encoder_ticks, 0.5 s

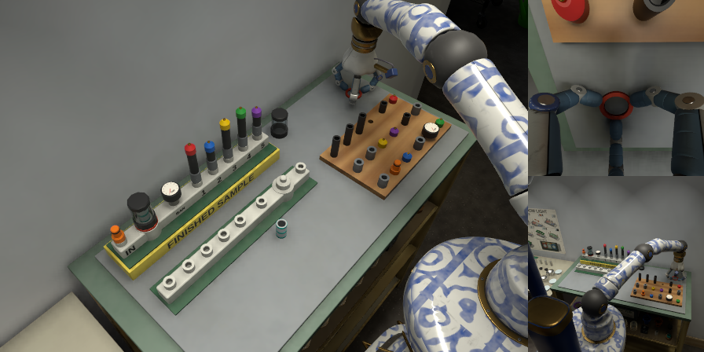R joints 18 69 -17 43 17 70 -95, 649 -257 8, 1 0 -100, 41 91 0, 40, tips 0 -28 132, 24 14 132, -24 14 132. Torso joints 525. Base. Camera 123 524 770, 48 -42 -77, -66 -75 -1
2249,2829,1856,2535,2241,2842,962,40,0,-28,132,24,14,132,-24,14,132,525,0,0,2048

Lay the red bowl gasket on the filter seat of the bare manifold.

2246,2808,1856,2544,2237,2855,964,33,0,-24,131,22,13,131,-21,13,131,525,0,0,2048
